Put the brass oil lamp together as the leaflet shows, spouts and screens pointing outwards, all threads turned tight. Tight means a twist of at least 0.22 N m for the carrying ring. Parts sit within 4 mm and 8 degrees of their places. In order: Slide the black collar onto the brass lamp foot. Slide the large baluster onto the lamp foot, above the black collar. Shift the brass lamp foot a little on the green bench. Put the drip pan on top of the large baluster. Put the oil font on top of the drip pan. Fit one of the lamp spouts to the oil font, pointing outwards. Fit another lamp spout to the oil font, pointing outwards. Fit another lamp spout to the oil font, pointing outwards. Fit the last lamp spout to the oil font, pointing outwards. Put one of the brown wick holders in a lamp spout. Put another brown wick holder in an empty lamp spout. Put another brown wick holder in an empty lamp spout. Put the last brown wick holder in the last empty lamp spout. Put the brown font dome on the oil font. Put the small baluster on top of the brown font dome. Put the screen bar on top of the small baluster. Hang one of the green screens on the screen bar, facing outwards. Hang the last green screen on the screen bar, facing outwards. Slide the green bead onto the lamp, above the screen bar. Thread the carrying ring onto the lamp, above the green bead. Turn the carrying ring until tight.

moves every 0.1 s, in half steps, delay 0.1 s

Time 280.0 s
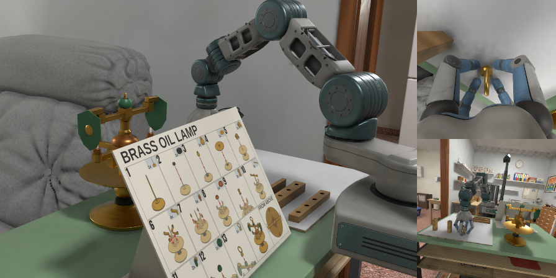C515 R500615619500600500443500418044t500468657i532500657m500532658r469500658e543511575

hold
Rt500501500i499500500m500498500r502500500
Rt500504500i496500500m500495500r506500500
Rt500504500m500495500
Rt500504500i496500500m500495500r506500500
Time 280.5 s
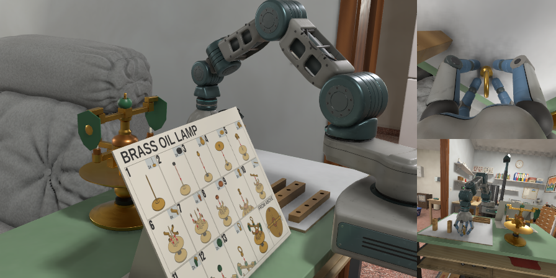C515 R500615618500600500443500418041t500470657i530500657m500530658r471500658e543511575

Rt500504500i496500500m500495500r506500500
Rt500504500i496500500m500495500r506500500
Rt500504500i496500500m500495500r506500500
Rt500504500i495500500m500495500r501500499
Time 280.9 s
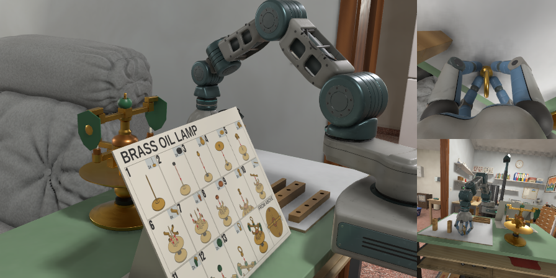C515 R500615618500600500443500418030t500475657i525500657m500524658r478500658e543511575

Rt500505500i501500500m500499500r500500499
Rt500503499i495500498m500494497r508500497
Rt500507496i487500494m500486493r516500493
Rt500508495i484500493m500483492r518500492
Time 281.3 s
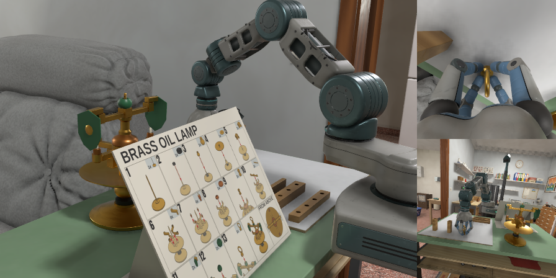C515 R500615618500600500443500418025t500478658i524500657m500522658r480500658e543511575

Rt500509495m500484492
R500492500i484500492
R500480500m500484492
R500458500500498500500i483500492
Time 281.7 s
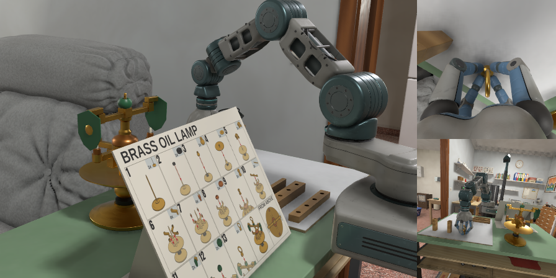C515 R500614618500600500443500418023t500479656i523500657m500521657r481500657e543511575

R498436498500496500500m500483491r517500491
R495416493500490500500t500510496i481500491m500482491r518500491
R493402484500482500500t500511495i479500490m500480490r520500490
R489396477500474500500i479500489m500479489r521500489
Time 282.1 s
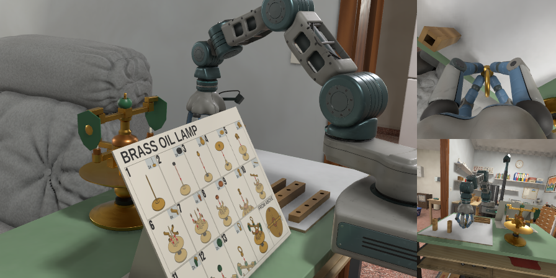C515 R500599617500600500448500415022t500479656i523500657m500520657r481500657e546505572

R484398470498468500500
R478404460498464500500i478500489
R474410451500460500500
R470418444500460500500
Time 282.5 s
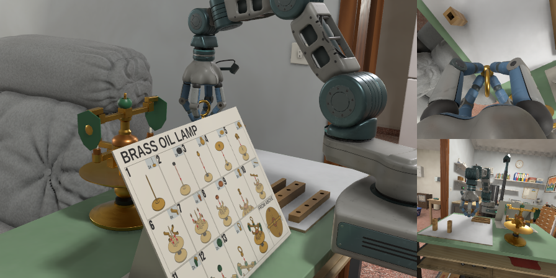C515 R496578610499600500470500405022t500479656i523500657m500520657r481500657e549498564

R467426439498460498500
R464432434498462498500
R461438428500462500500
R462444422500462500500
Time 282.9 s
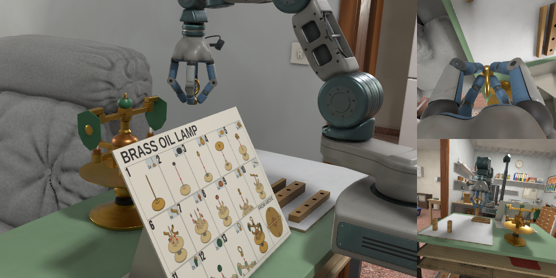C515 R489562596500600500499500400022t500479656i523500657m500520657r481500657e549494556

R461448419498460500500
R457454418498460500500
R455460418500462500500e474498463
R456466416500462500500e471498456
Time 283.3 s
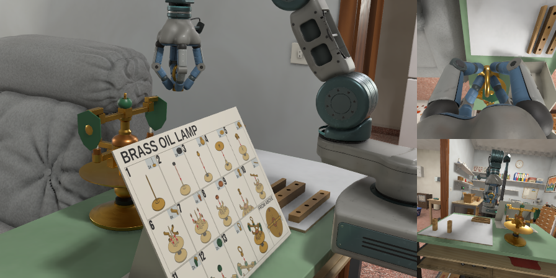C515 R480551579500600500529500404022t500479656i523500657m500520657r481500657e546492549

R456470412500462500500e470502458
R456472412500462500500e468506462
R454474412498462500500e463512463
R451478407500464500500
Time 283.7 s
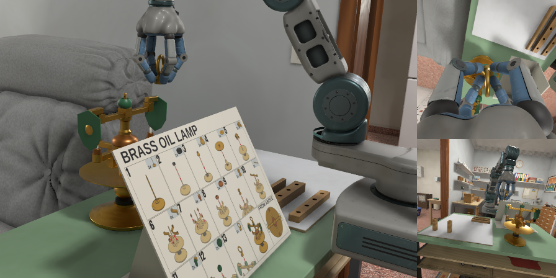C515 R471544560500600500555500416022t500479656i523500657m500520657r481500657e540493540

R450482405500466500500m501480489r520500490
R454484412500476500500i478500488m501480489
R459490419500484500500m501480489
R467498437500492500500m501480489
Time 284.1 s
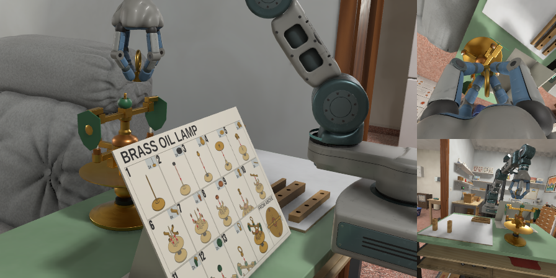C515 R461541540500600500571500430022t500479656i523500657m500520657r481500657e530496531

R479506458m502480489
R488508479m502480489
Rm502480489
Rm502480489
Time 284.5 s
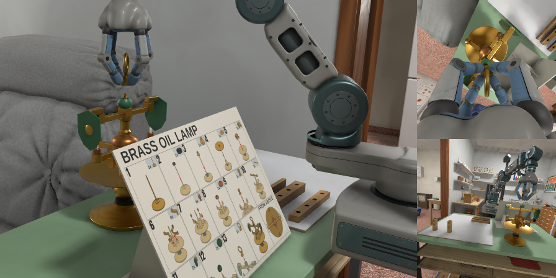C515 R457542532500600500573500432022t500479656i523500657m500520657r481500657e525499526

Rm502480489
Rm502480489
R500502500m502480489
R500508498m502480489
R500510498500498500500m502480489
R500510498m502480489
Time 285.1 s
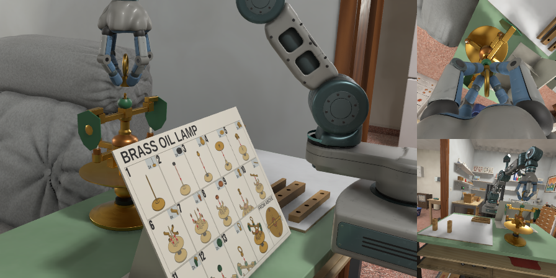C515 R457542532500600500573500432022t500479656i523500657m500520657r481500657e525499526

R498510500500500502500m502480489
R500510500m502480489
R500510500m502480489
R500510500m502480489
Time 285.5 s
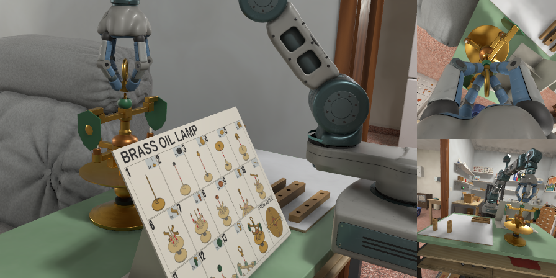C515 R456545532499600500574501432022t500479656i523500657m500520657r481500657e527498526

R500510498m502480489
R500510500m502480489
R500512500m502480489
Rm502480489
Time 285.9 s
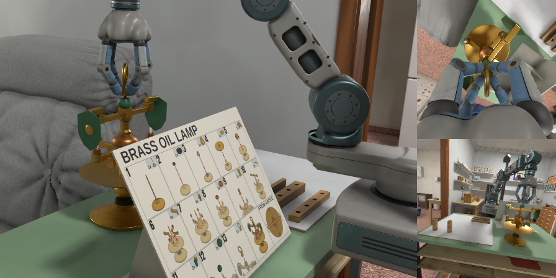C515 R456548531499600500573501432022t500479656i523500657m500520657r481500657e527498526

Rm502480489
Rm502480489
Rm502480489
R502500502500506500500m503480489
R500500502500532500500m503480489
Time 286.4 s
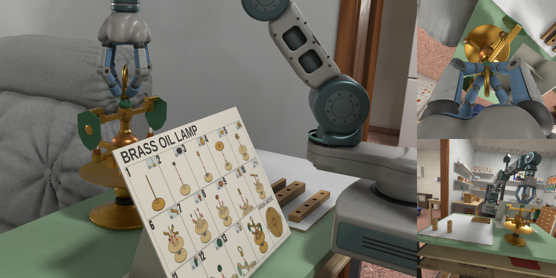C515 R456548531499600500573501432022t500479656i523500657m500520657r481500657e527497526

R500500502500562500500m503480489
R500500502498586500500m503480489
R500500502498602500500m503480489
R500502502500608500500m503480489
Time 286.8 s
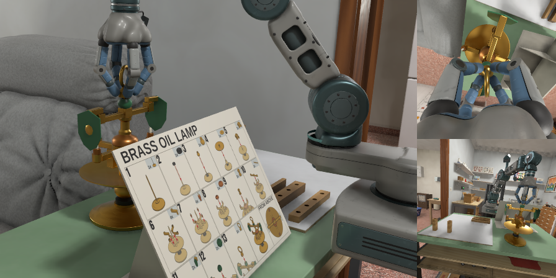C515 R456548531499600500540500408022t500479656i523500657m500520657r481500658e527497525

R500502502500608498500m503480489
R502500502500608498500m503480489
R502502502500610498500m503480489
R502502502500610500500m503480489
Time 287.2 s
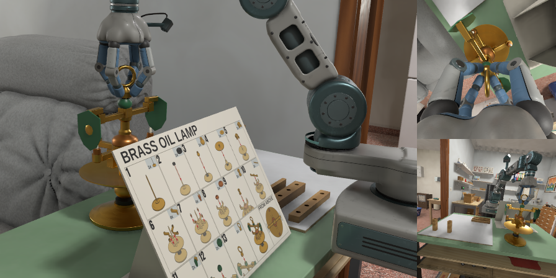C515 R456548532500600500462500408022t500479656i523500657m500520657r481500657e527496522

R502500502500608500500m503480489
R502500502500608500500m503480489
R502502502500610498500m503480489e498502498
R502502500500610498500m503480489
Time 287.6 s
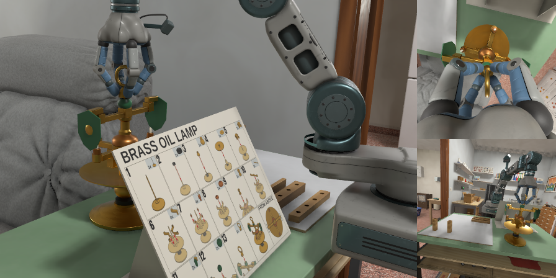C515 R456548532500600500406500465022t500479656i523500657m500520657r481500657e526496519

R502502500500608500500m503480489
R502502500500608500500m503480489r519500490
R502502500500610500500t501511495m503480489
R502502500500610500500t501511495m503480489
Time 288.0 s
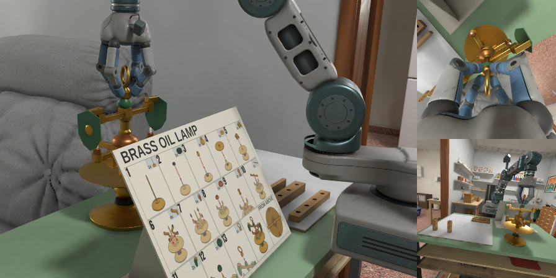C515 R457548532500600500410500544022t500479656i523500657m500520657r482500657e526496518

R502500498500608500500t501511495i477500488m503480489
R502502498500608500500t501511495m503480489
R500502498500610500500t501511495m503480489
R500502498500610498500t501511495m503480489e497504487
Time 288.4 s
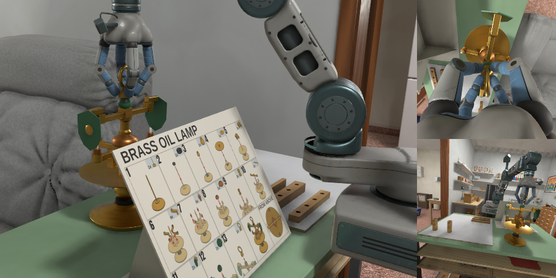C515 R457548532500600499470501595022t500479656i523500657m500520657r482500657e526496515

R500502498500608498500t501511495m504480489
R500502498500608500500t501511495m504480489
R500502500500608500500t501511495m504480489
R498502500500610500500t501511495m504480489
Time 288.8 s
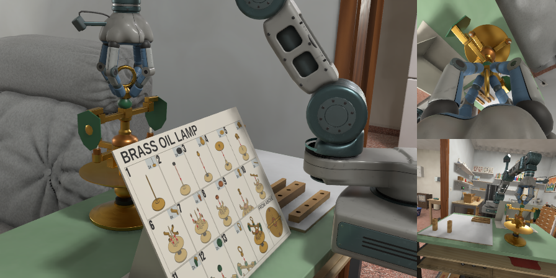C515 R457548532500600499549501587022t500479656i523500657m500520657r482500657e525496513

R498502500500608500500t501511495m504480489e501502494
R498502500502596500500t501511495m504480489
R500502500500578500500t501511495m504480489
R500502502500544500500t501511495m504480489
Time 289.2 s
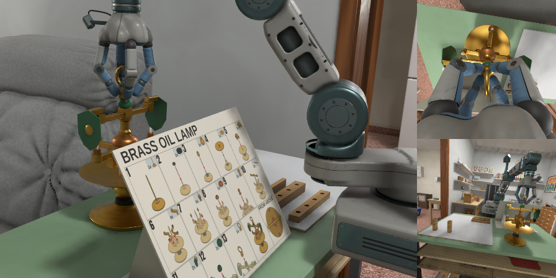C515 R457548531499600499596501527022t500479656i523500657m500520657r482500657e525496512

R500502502500516498500t501511495m504480489
Rt501511495m504480489
Rt501511495m504480489
Rt501511495m504480489
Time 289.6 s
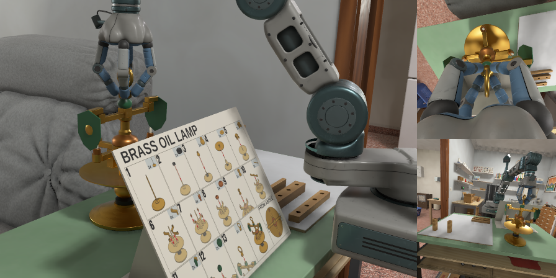C515 R457548531500600499600500507022t500479656i523500657m500520657r481500657e525496513

Rt501508496i482500491m503485492r514500493
Rt500503499i494500498m501495498r505500498
Rt500499500i501500500m500501500r499500500
Rt500497500i503500500m500503500r497500500
Rt500497500i503500500m500503500r497500500
hold
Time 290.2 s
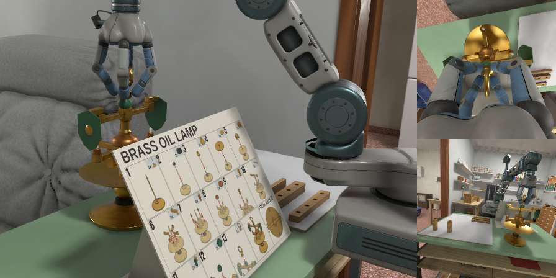C515 R457548531500600499600500507026t500477657i525500657m500522657r479500658e525496513

Ri499500500
Rt500501500i499500500
R500500500500494500500e500502492
R500500500500466500500
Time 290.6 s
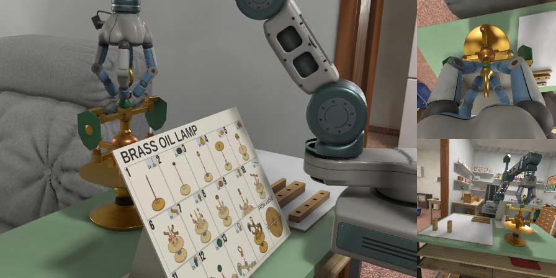C515 R457548532500600499600500508030t500475657i526500657m500524657r477500658e525496513

R500500498500432500500
R500500502500406500500t500499500m500502500r496500500
R499498504500392500500
R500498500500386500500t500498500i501500500m500502500e500500502
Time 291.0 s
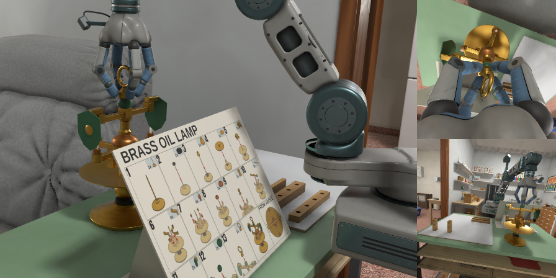C515 R457549532500600500581500559030t500475657i526500657m500525657r475500658e525496513

R500500500500384502500
R498500500500384502500t500499500m500501500
R499500504500384500500t500499500
R501500504500384500500t500499500
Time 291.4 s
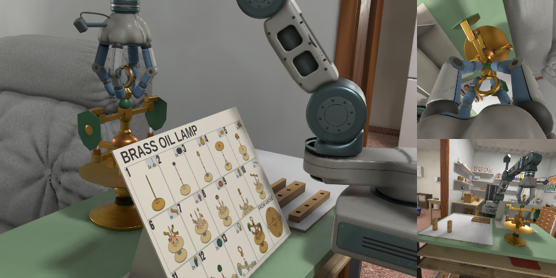C515 R457548532500600500508500600034t500474657i527500657m500526657r473500658e526496514

R500500500500384500500t500500501e501502506
R500498498500384500500t500500501
R500500498500384498500
R502500502500384500500
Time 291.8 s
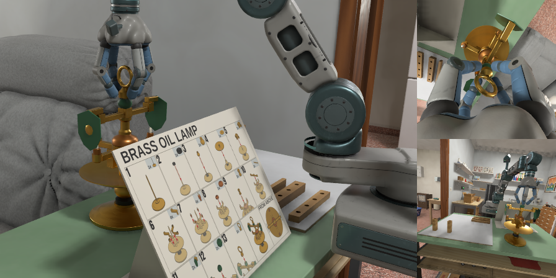C515 R457548532500600501428500570034t500473658i527500657m500527657r473500658e526496516

R502502502498384500500
R500500498498384500500
R500500498500384500500
R500500500500384500500
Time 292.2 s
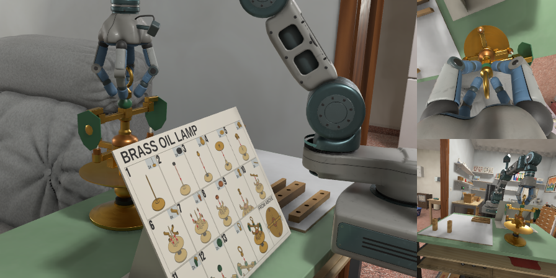C515 R457548532500600500400500490034t500473658i527500657m500527657r473500658e527496520

R500500502500384500500
R500500500500384500500
R500500500500386500500
R500500500500386500500
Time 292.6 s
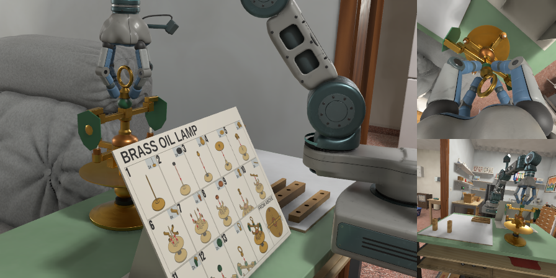C515 R457548532499600501443500418034t500473658i527500657m500527657r473500658e527496522

R500500500500384500500
R500498500500384500500e500502510
R500498500498384500500
R500500502500384500500
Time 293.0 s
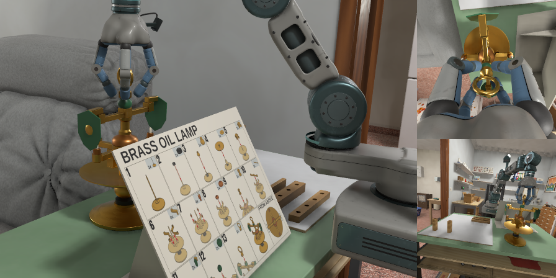C515 R457548532499600500526500403034t500473658i527500657m500527657r473500658e528496524

R500500500500384500500e499508514
R502500500500398500500
R502500502500418500500
R500500500500452500500
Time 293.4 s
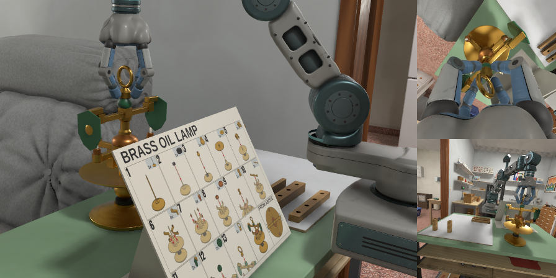C515 R457549532499600500587500451034t500473658i527500657m500527657r473500658e528497526

R498500498500482500500
hold
hold
Rt500505500i496500500m500495500r506500499
hold
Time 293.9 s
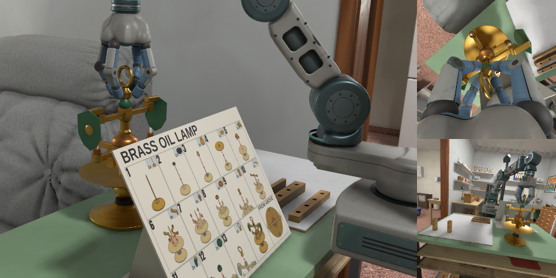C515 R457548532500600500593500464034t500473658i527500657m500527657r473500658e528498527

Rt500506500i496500500m500495500r506500500
Rt500506500i495500500m500495500r505500500
Rt500501500m500495500r499500500
Rt500502499i499500500m500499499r502500499
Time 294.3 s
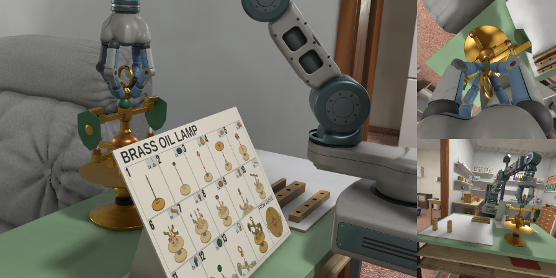C515 R457548532499600500593500464024t500479658i522500657m500522658r479500658e528498527

Rt500507496i493500496m500491495r510500495
Rt500512494i487500493m500485492r517500492
R502500500500506500500i486500493m500484493
R502498500500534500500m500485493
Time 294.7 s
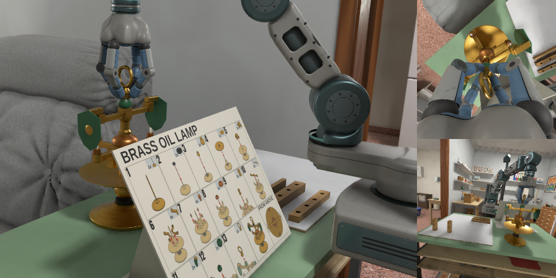C515 R457549532499600500593500462021t500480657i521500657m500520657r480500657e528498527

R502498500500564500500e500500500
R502498500500588500500t500512495i485500493m500483492r517500492
R502498500500604500500t500513493i483500491m500481490r519500490
R500498500500612500500t500515493i481500490m500479489r521500489
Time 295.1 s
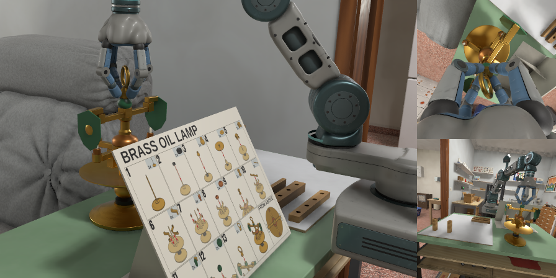C515 R457549532499600500554500416021t500480657i520500657m500520657r480500657e528497526

R502498500500612500500
R502498500500612500500
R500498500500612500500e497496493
R500498500500612500500
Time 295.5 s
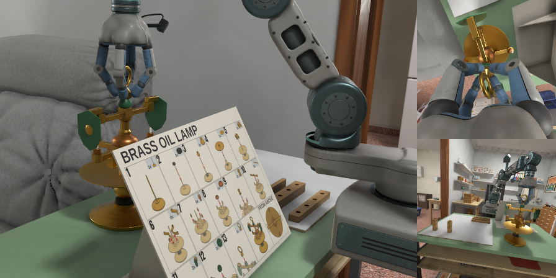C515 R457549532499600500484500401021t500480657i520500657m500520657r480500657e528496523

R500498500500610500500
R500498500500612498500e497502495
R500498500500612498500
R500500500500612500500
